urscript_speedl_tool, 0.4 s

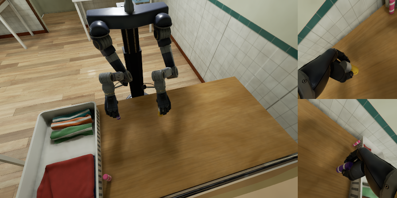R -216 747 442, 0 100 0, 17 0 -99, 21, tips 15 27 124, 21 62 126, 4 63 125, -12 57 122, -28 58 110. L 70 758 467, 1 100 -1, -28 1 96, 29, tips 15 -24 124, 21 -68 125, 4 -69 126, -13 -62 122, -28 -64 109. Base. Camera 1733, -1 80 59, 100 1 0

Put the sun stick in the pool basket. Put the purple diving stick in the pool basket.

speedl(in_tool([-0.015, -0.003, -0.028, 0.00, 0.00, 0.00]), a=5) # right
rq_move(239) # right
set_thumb([0.000, 0.000, 0.000]) # right
set_index([0.000, 0.000, 0.000]) # right
set_middle([0.000, 0.000, 0.000]) # right
set_ring([0.000, 0.000, 0.000]) # right
set_little([0.000, 0.000, 0.000]) # right
speedl(in_tool([0.185, 0.105, -0.029, -0.01, 0.00, 0.05]), a=5) # left
rq_move(216) # left
set_thumb([0.000, 0.000, 0.000]) # left
set_index([0.000, 0.000, 0.000]) # left
set_middle([0.000, 0.000, 0.000]) # left
set_ring([0.000, 0.000, 0.000]) # left
set_little([0.000, 0.000, 0.000]) # left
set_base([0.000, 0.000, 0.000])
